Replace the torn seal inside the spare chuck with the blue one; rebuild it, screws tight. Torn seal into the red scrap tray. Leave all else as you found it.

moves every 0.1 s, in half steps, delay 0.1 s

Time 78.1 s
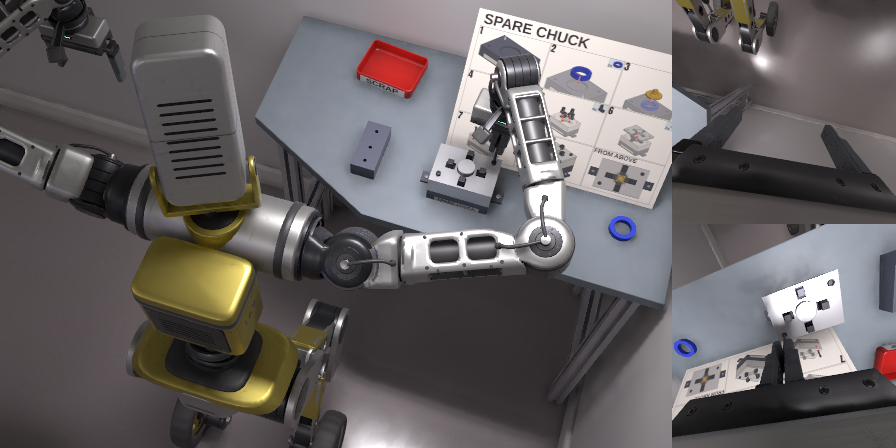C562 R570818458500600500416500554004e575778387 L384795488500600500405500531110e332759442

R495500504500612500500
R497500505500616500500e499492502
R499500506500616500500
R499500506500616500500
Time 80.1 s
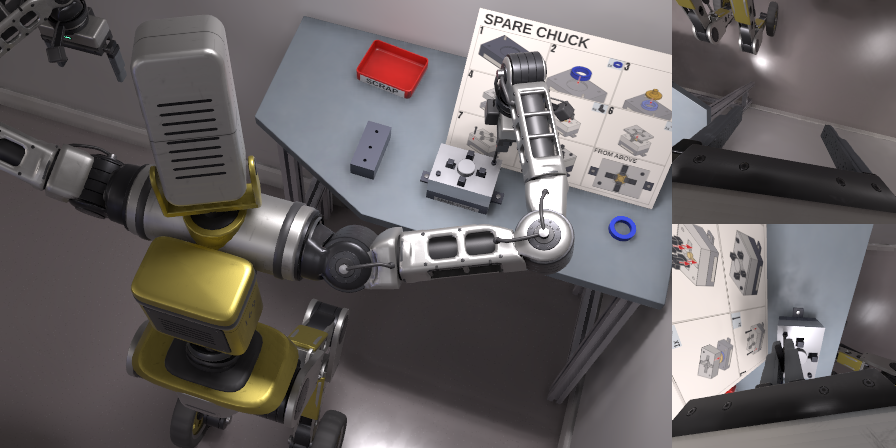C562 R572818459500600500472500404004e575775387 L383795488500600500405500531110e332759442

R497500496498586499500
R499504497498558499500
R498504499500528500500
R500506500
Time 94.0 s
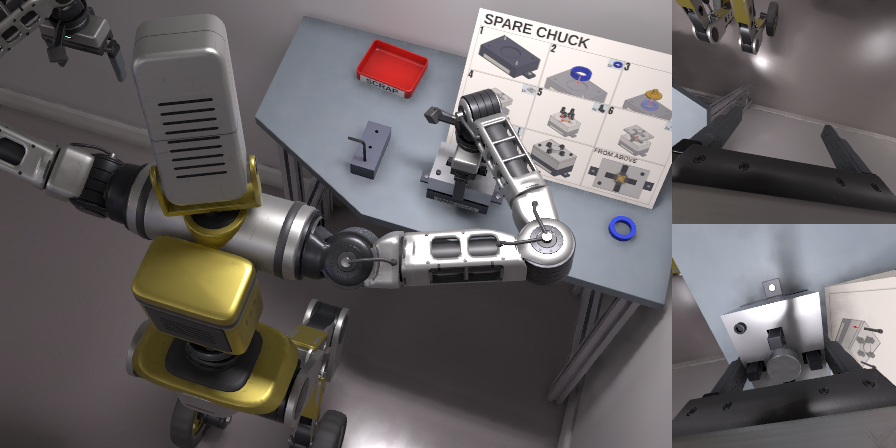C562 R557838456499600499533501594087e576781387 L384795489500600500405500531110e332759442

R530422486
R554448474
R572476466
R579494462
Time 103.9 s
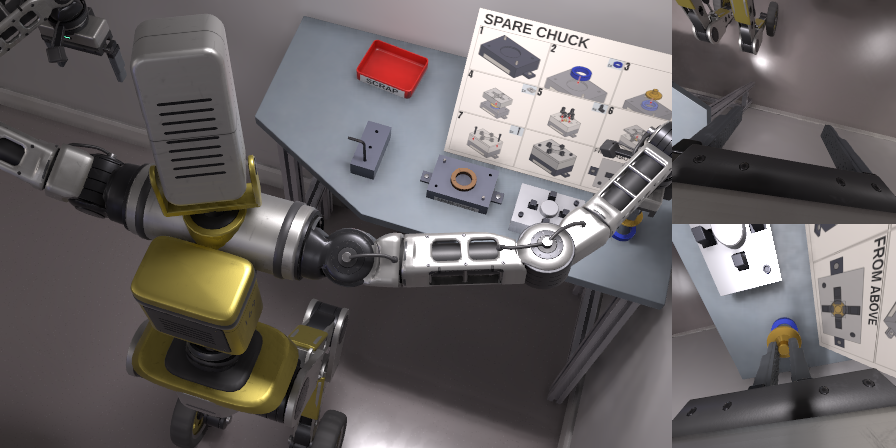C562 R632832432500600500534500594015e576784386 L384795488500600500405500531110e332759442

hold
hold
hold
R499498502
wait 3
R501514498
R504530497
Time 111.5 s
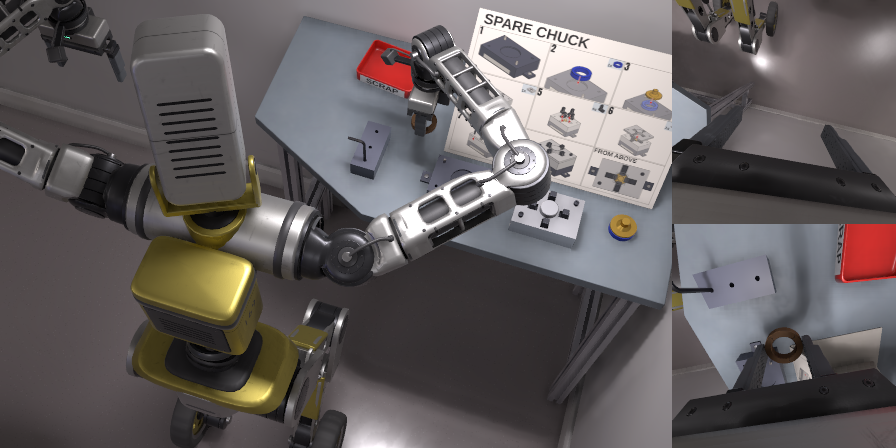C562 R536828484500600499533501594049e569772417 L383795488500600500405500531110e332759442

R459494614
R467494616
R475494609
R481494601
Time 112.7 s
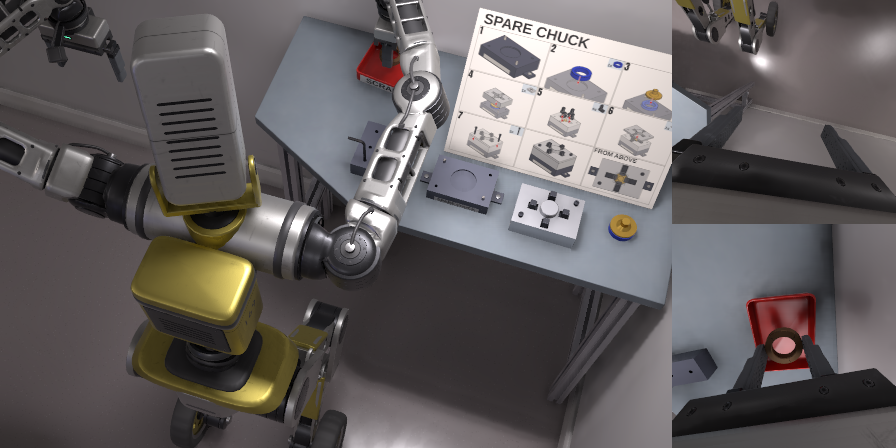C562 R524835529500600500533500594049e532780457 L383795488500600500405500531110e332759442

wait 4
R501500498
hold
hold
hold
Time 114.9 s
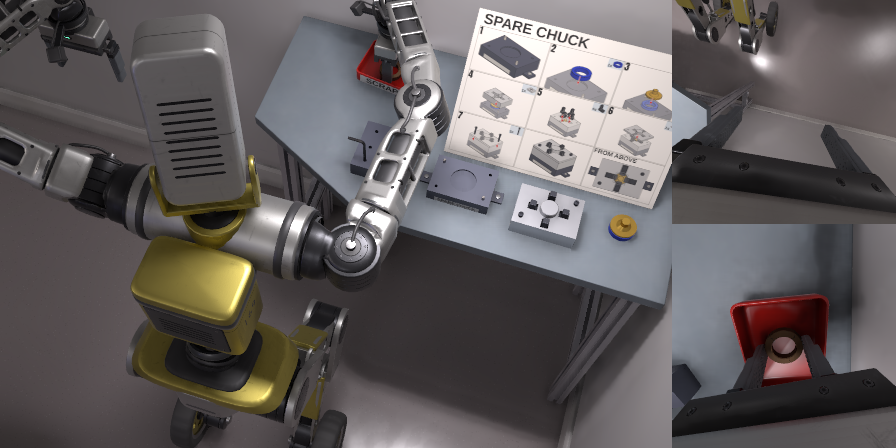C562 R524848529500600500533500594049e533786457 L383795488500600500405500531110e332759442

hold
hold
hold
hold
R500480500
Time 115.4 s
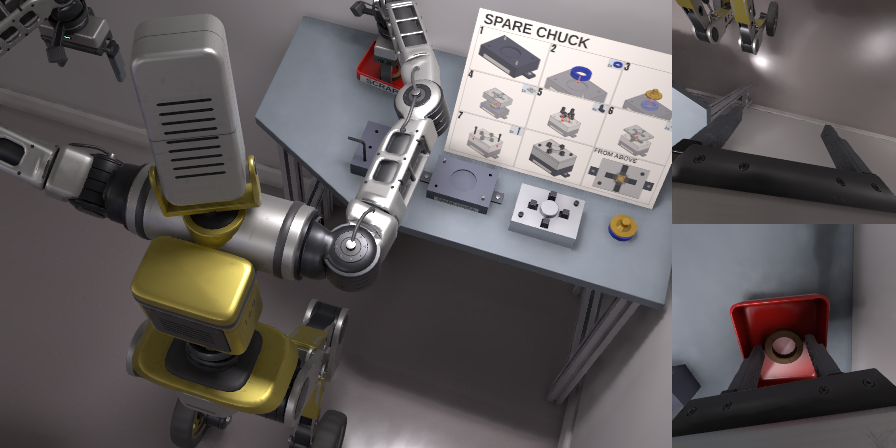C562 R524848529500600500533500594058e533786457 L383795488500600500405500531110e332759442

R501458498
R502440488
R505434473500500500503
R510452447e559452456
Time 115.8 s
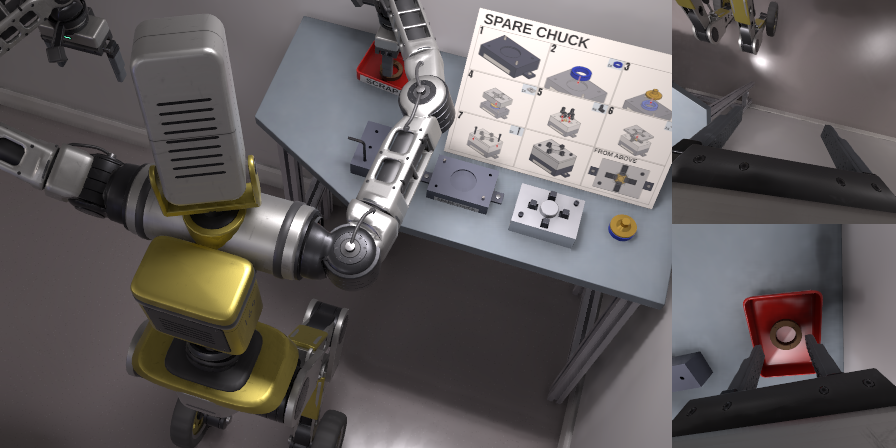C562 R525836526500600500533500594061e537779455 L383795488500600500405500531110e332759442

R512478421
R516492405
R518494392
R523496383
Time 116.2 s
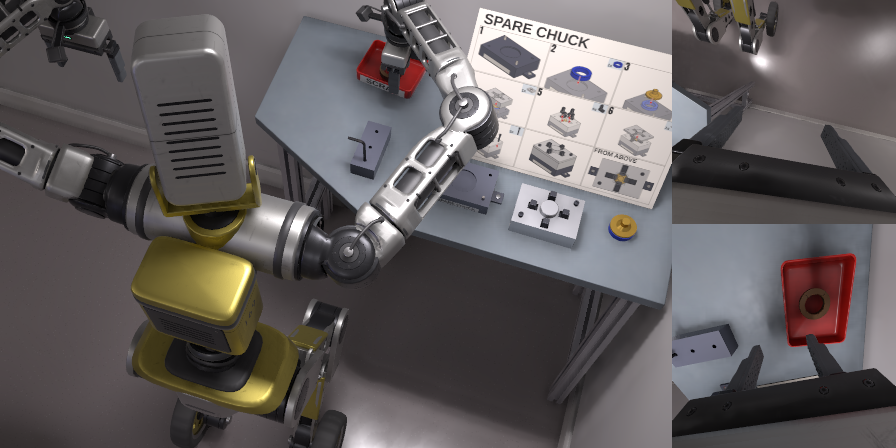C562 R528832506501600501533499594061e555772439 L383795488500600500405500531110e332759442

R531496381497500501503
R541494386497500501504
R557494395
R572494402e546516391
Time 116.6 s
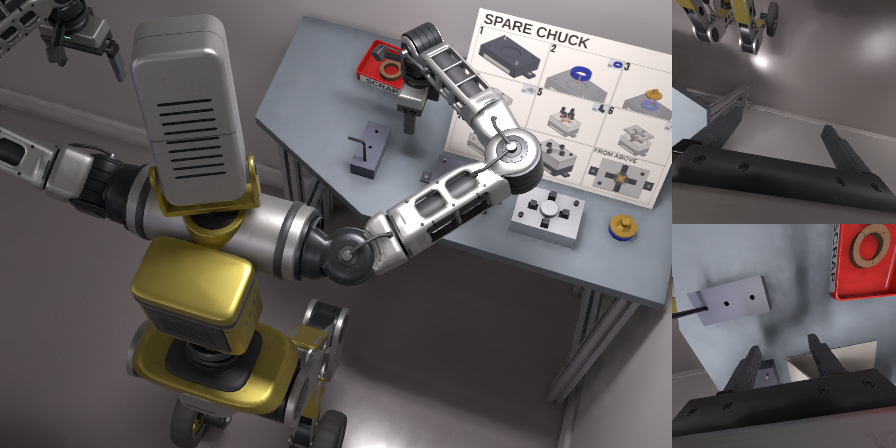C562 R535831483500600501533499594065e567772422 L383795488500600500405500531110e332759442

R584494413e536522392
R595494426497500501503e525526400
R605494437e516528414
R612494446
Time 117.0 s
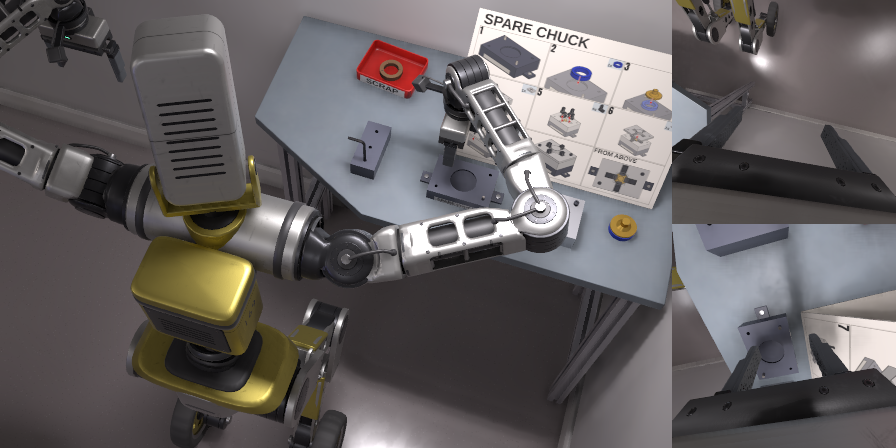C562 R555830465500600500533500594068e575777398 L383795488500600500405500531110e332759442

R614494451
R615494452499500497503
R615494452
R615494452
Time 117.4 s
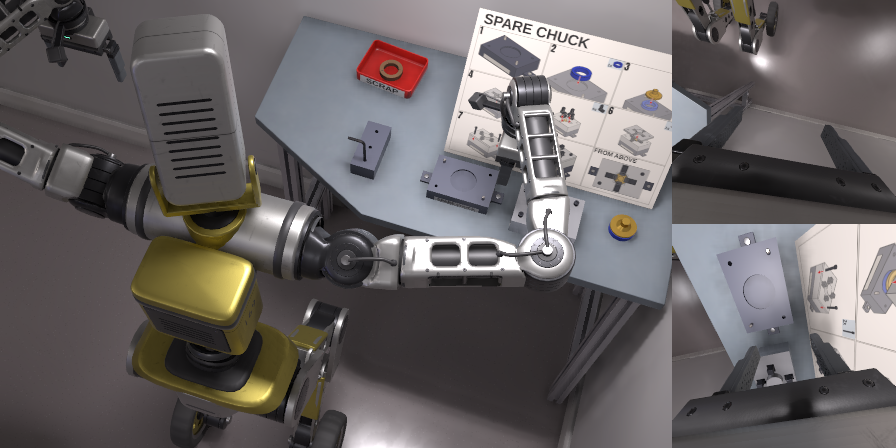C562 R579828454500600500533500594071e576783384 L383795488500600500405500531110e332759442

R617494453
R615494452500500500503
R615494452
R615494452
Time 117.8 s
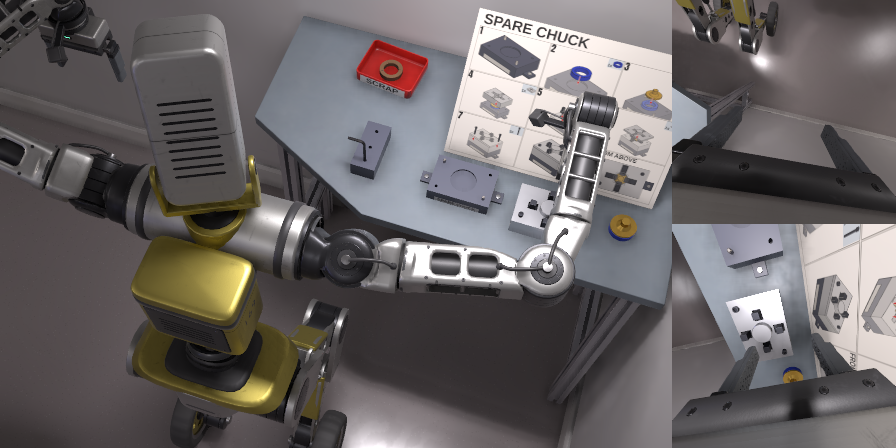C562 R604827444499600501533500594074e576786379 L383795488500600500405500531110e332759442

R614494454e500480525
R604502457
R583520467
R555536477497500496503
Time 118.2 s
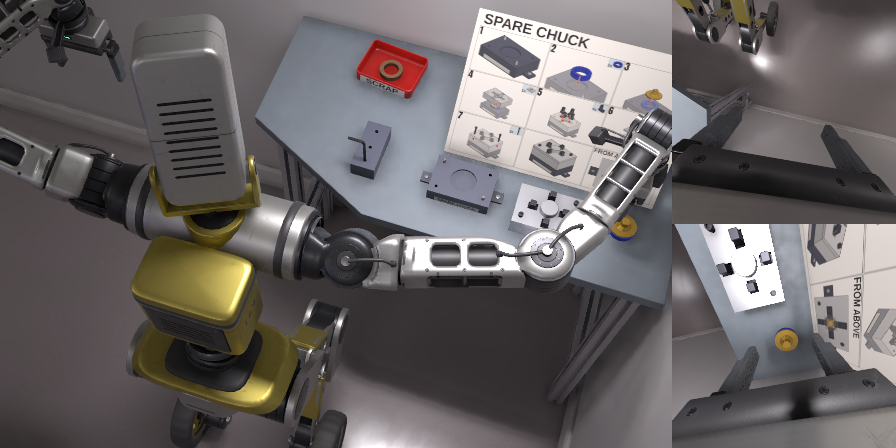C562 R629828434499600501533499594074e576783386 L383795488500600500405500531110e332759442

R528538490
R508530497
R503516499500500500500
hold
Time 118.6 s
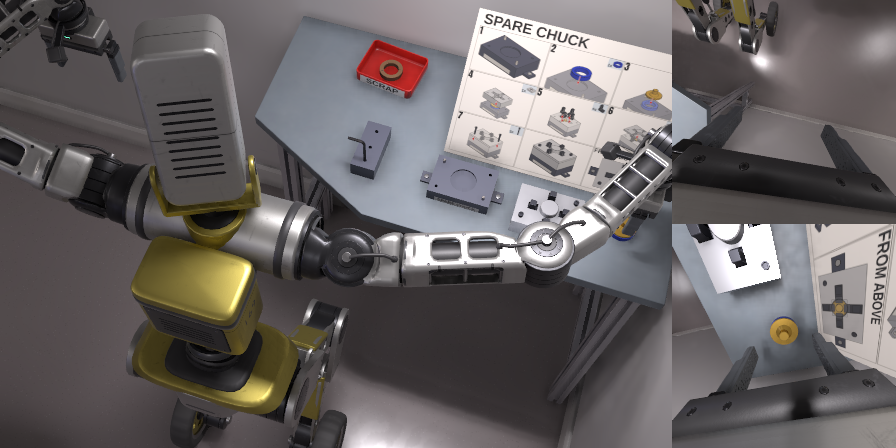C562 R632834432500600500533500594077e576784387 L383795488500600500405500531110e332759442

hold
hold
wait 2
R500520500500502500496
R499540502500502500490
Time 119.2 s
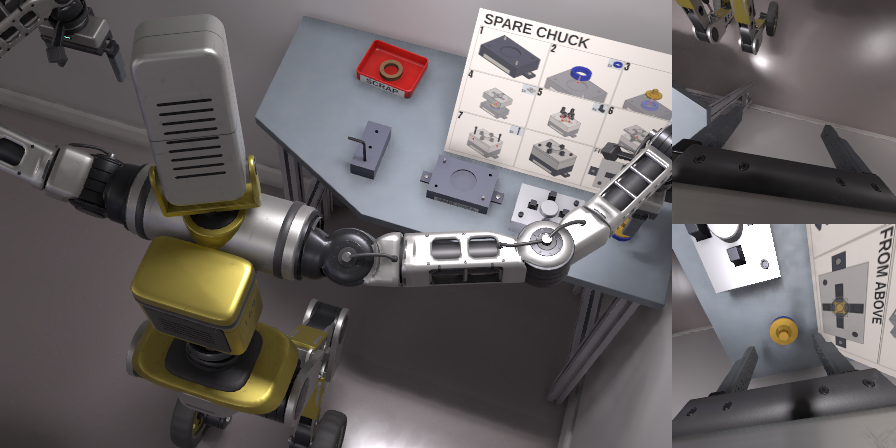C562 R633834432500600500533500594077e576784387 L383795488500600500405500531110e332759442

R500550500500500500500
R498550499500498500492
R498542499
R499532502
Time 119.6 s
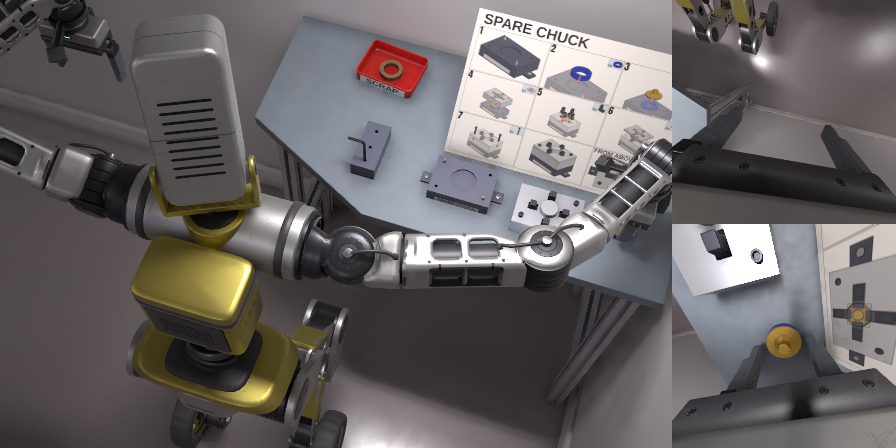C562 R632846432500600500533500594059e577787387 L384795488500600500405500531110e332759442

R500518500
R500506500
hold
R500500500500500500460
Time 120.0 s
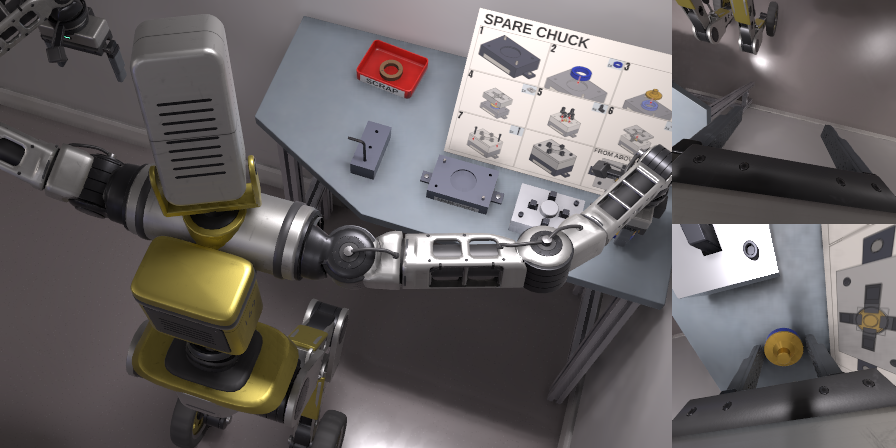C562 R632849432500600500533500594059e577788387 L383795488500600500405500531110e332759442

R500500500500500500460
R500500500500502500460
R502500501500500500490
R502500501500500500490
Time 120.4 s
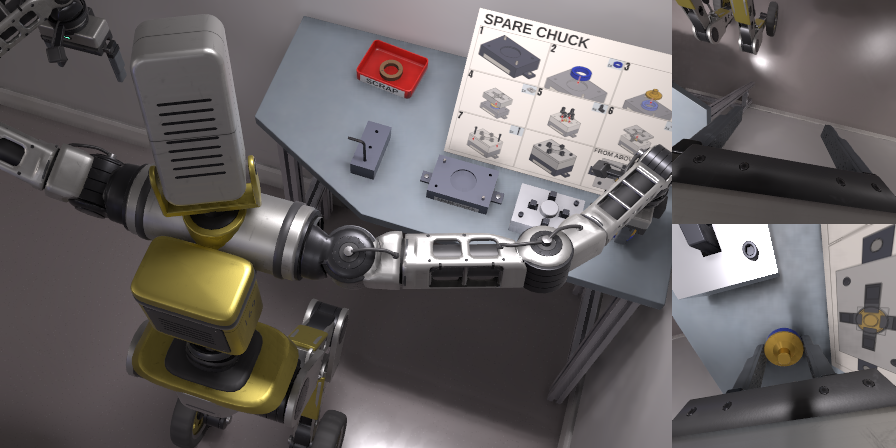C562 R632849432500600500534500594049e577788387 L383795488500600500405500531110e332759442

R500500500500500500490
hold
hold
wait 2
R499480502
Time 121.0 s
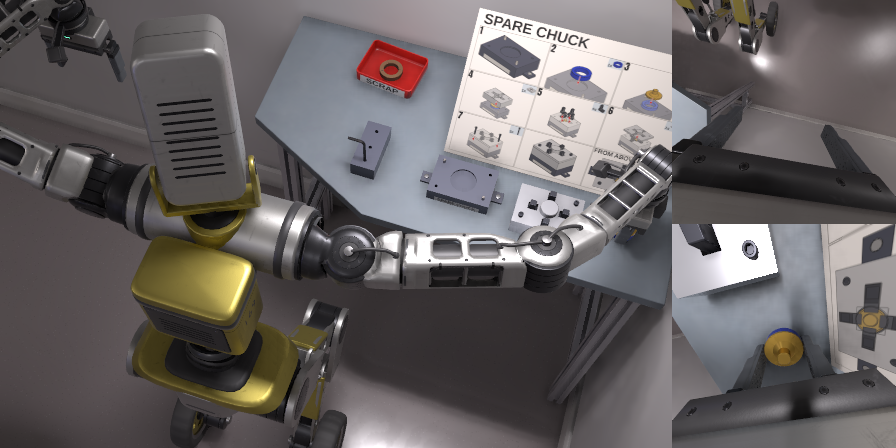C562 R632849432500600500533500594049e577788387 L384795488500600500405500531110e332759442

R495460502
R473442508
R448436518
R422442525
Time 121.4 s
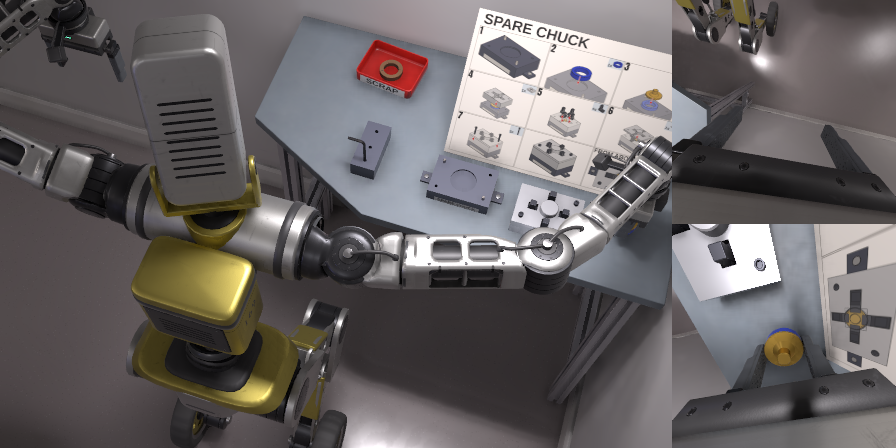C562 R630841433500600500533500594049e576787385 L384795488500600500405500531110e332759442

R402452532
R392462534
R388472536
R386484537
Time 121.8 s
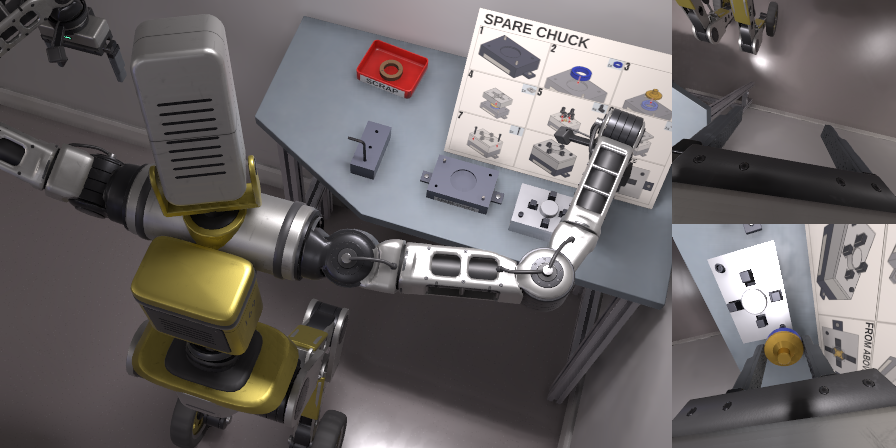C562 R610830440501600500533500594049e576788377 L384795488500600500405500531110e332759442

R384490536
R384492536
R384494536e501482521
R385494539e502474530
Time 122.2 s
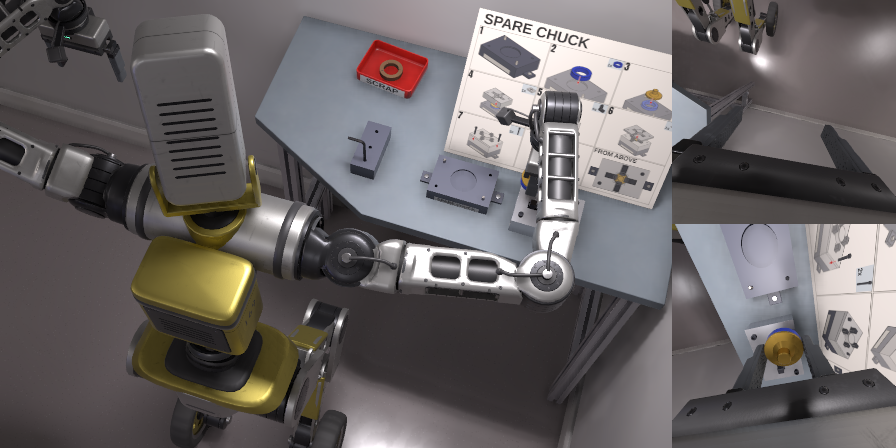C562 R581827449501600500533500594049e576786379 L384795488500600500405500531110e332759442

R390496537e502474539
R411514528e502486535
R435532520e501490523
R464540513
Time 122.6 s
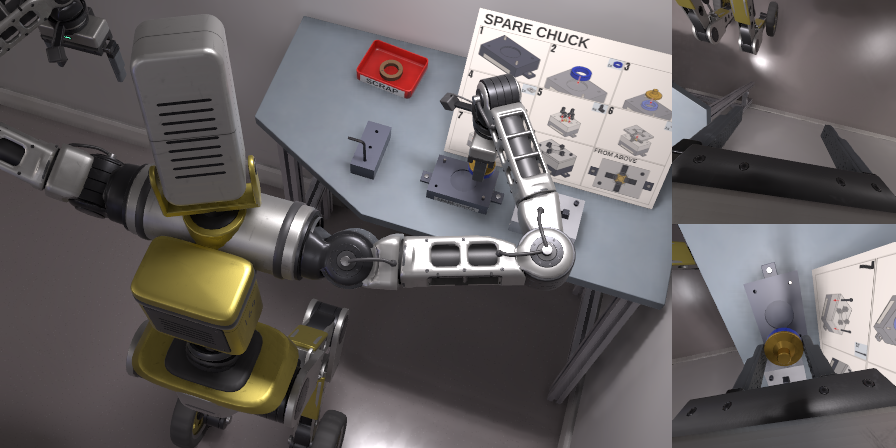C562 R562828455501600500533500594049e576783385 L383795488500600500405500531110e332759442

R487534504
R497522501
R500506500
hold
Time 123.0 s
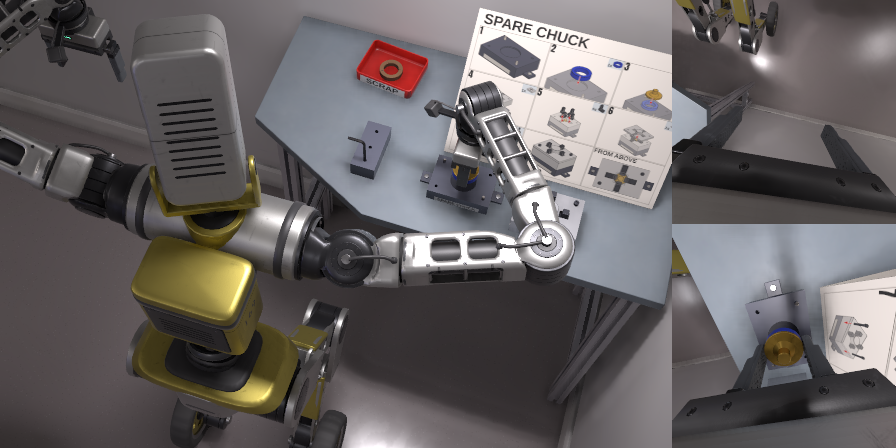C562 R557835456500600500533500594049e576783387 L384795488500600500405500531110e332759442

hold
R500514500
R498528499
R498528499
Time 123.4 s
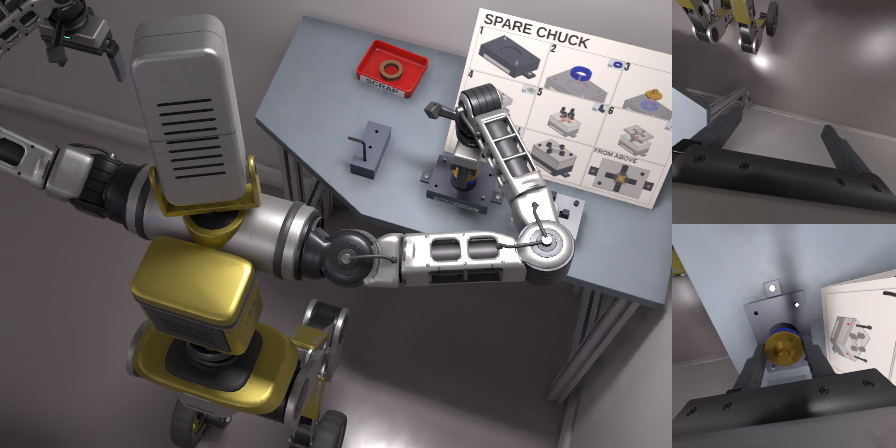C562 R557837456500600499533501594049e576783387 L383795488500600500405500531110e332759442

R500520500
R500516500
R500512500
hold
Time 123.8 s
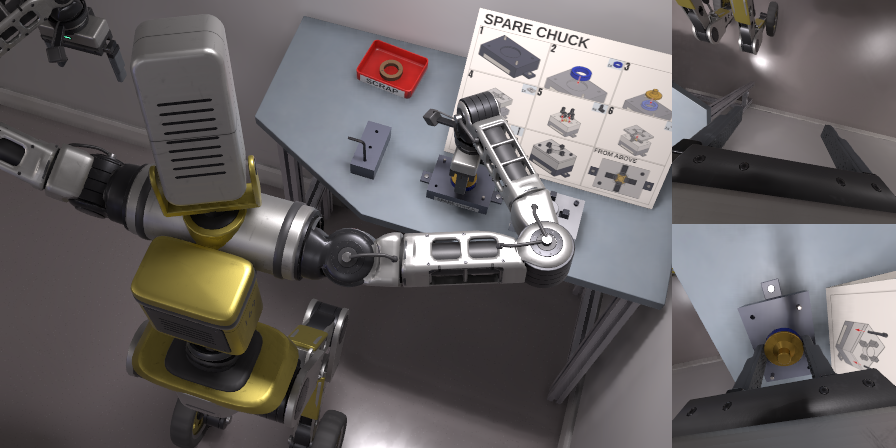C562 R557842456500600500533500594049e576784387 L384795488500600500405500531110e332759442

R500500500
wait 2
R500500500500500500514
R500500500500500500511
hold
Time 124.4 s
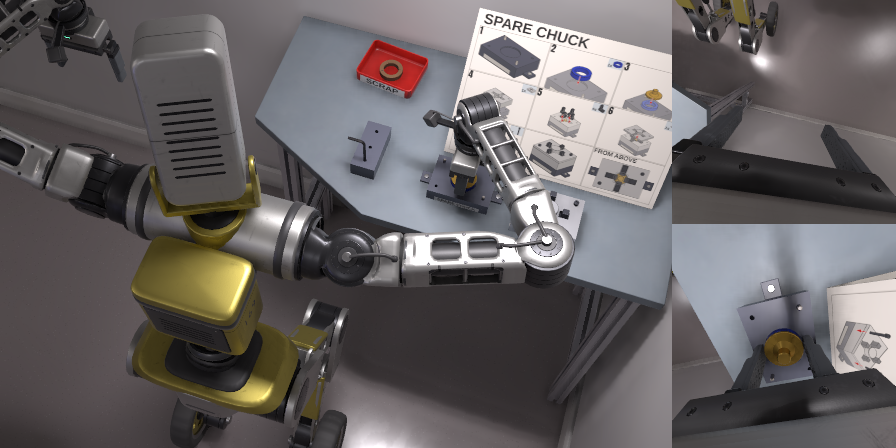C562 R557842456500600500533500594063e576784387 L383795488500600500405500531110e332759442

hold
hold
hold
R500484500
R500464500
